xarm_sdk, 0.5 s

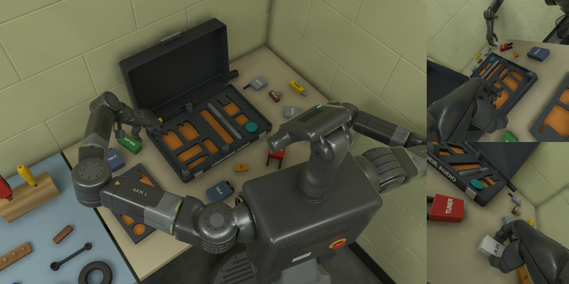R 397 -309 27, 0 0 -100, 95 32 0, 29, tips 15 24 124, 23 68 125, 6 68 125, -10 40 63, -21 39 57. L 504 288 152, 0 0 -100, 0 100 0, 44, tips 15 -17 125, 24 -76 125, 6 -76 125, -10 -40 66, -22 -40 59. Base. Camera -319 355 1268, 53 -20 -82, -35 -94 0
right.set_servo_cartesian([397.2, -308.6, 27.4, 179.8, -0.2, 108.8])
right.set_gripper_position(258)
right.move_thumb(15.1, 24.1, 124.4)
right.move_index(23.4, 68.4, 125.1)
right.move_middle(5.9, 68.1, 125.1)
right.move_ring(-10.0, 40.2, 63.2)
right.move_little(-21.0, 39.0, 57.1)
left.set_servo_cartesian([504.0, 288.0, 152.0, -179.9, 0.0, 179.9])
left.set_gripper_position(387)
left.move_thumb(14.9, -17.3, 124.6)
left.move_index(23.6, -76.1, 125.0)
left.move_middle(6.1, -76.0, 125.1)
left.move_ring(-10.3, -40.3, 66.1)
left.move_little(-21.9, -39.6, 59.1)
base.move(0.0, 0.0, 0.0)

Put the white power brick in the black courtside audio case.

right.set_servo_cartesian([401.6, -286.2, 69.7, 180.1, 0.0, 114.1])
right.set_gripper_position(125)
right.move_thumb(17.1, 44.4, 118.8)
right.move_index(22.4, 58.4, 122.1)
right.move_middle(5.9, 57.1, 121.1)
right.move_ring(-9.9, 40.3, 58.5)
right.move_little(-20.0, 40.0, 54.1)
left.set_servo_cartesian([504.0, 288.1, 152.1, -179.9, 0.1, 179.9])
left.set_gripper_position(386)
left.move_thumb(15.0, -17.3, 124.7)
left.move_ring(-10.4, -40.3, 66.2)
left.move_little(-21.6, -39.5, 58.3)
